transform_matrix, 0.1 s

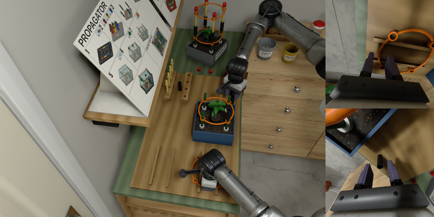R 397 -322 92, 0 0 -100, 70 -71 0, 38. L 586 103 63, 0 0 -100, -26 -97 -1, 30. Base. Camera 726 545 1093, 1 -63 -77, -100 7 -7
right matrix: 0.711 0.703 0.002 0.397 0.703 -0.711 0.000 -0.322 0.001 0.002 -1.000 0.092; gripper: 0.038
left matrix: 0.967 -0.256 0.003 0.586 -0.256 -0.967 0.005 0.103 0.001 -0.005 -1.000 0.063; gripper: 0.030
base: 0.000 0.000 0.000

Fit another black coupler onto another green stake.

right matrix: 0.705 0.710 0.002 0.397 0.710 -0.705 0.000 -0.324 0.001 0.002 -1.000 0.089
